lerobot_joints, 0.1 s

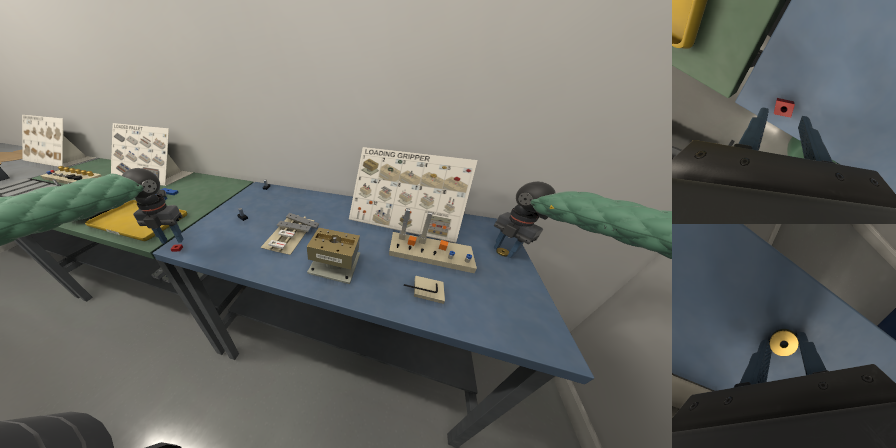R joints 89 55 -97 89 -91 81 -96, 848 -417 16, -1 -1 -100, -76 -65 1, 38. L joints 112 91 -117 103 88 -84 30, 601 712 51, 0 0 -100, 30 -95 0, 44. Torso joints 617. Base. Camera 146 22 543, 79 18 -58, 23 -97 0
{"right_j1.pos": 88.7, "right_j2.pos": 54.9, "right_j3.pos": -97.5, "right_j4.pos": 88.9, "right_j5.pos": -90.8, "right_j6.pos": 81.5, "right_j7.pos": -96.3, "right_grip.pos": 35, "left_j1.pos": 111.7, "left_j2.pos": 90.9, "left_j3.pos": -117.0, "left_j4.pos": 103.5, "left_j5.pos": 88.2, "left_j6.pos": -84.4, "left_j7.pos": 30.3, "left_grip.pos": 40, "t1.pos": 617.0, "forward.pos": 0.0, "left.pos": 0.0, "turn_left.pos": 0.0}

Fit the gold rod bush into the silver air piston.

{"right_j1.pos": 89.4, "right_j2.pos": 55.1, "right_j3.pos": -97.0, "right_j4.pos": 89.5, "right_j5.pos": -90.5, "right_j6.pos": 82.5, "right_j7.pos": -95.9, "right_grip.pos": 26, "left_j1.pos": 111.7, "left_j2.pos": 90.9, "left_j3.pos": -117.0, "left_j4.pos": 103.5, "left_j5.pos": 88.2, "left_j6.pos": -84.4, "left_j7.pos": 30.3, "left_grip.pos": 40, "t1.pos": 617.0, "forward.pos": 0.0, "left.pos": 0.0, "turn_left.pos": 0.0}
